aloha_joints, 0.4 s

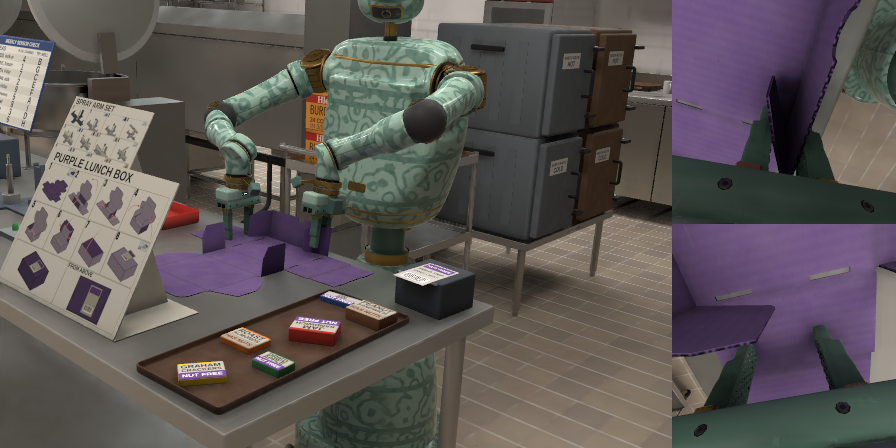R joints 63 35 -82 101 95 -102 6, 424 -151 914, 0 1 -100, 100 1 0, 53. L joints 89 23 -116 115 86 -81 34, 368 76 932, 16 -1 -99, -99 -1 -16, 19. Torso joints 416. Base. Camera 1675 1295 1498, -72 -64 -28, -67 74 4
[1.546, 0.404, -2.026, 2.012, 1.494, -1.408, 0.596, 0.17, 1.096, 0.619, -1.425, 1.755, 1.664, -1.775, 0.099, 0.49, 0.416, 0.000, 0.000, 0.000]

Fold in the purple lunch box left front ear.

[1.544, 0.373, -2.022, 2.000, 1.504, -1.416, 0.616, 0.10, 1.085, 0.616, -1.426, 1.744, 1.649, -1.763, 0.086, 0.49, 0.416, 0.000, 0.000, 0.000]
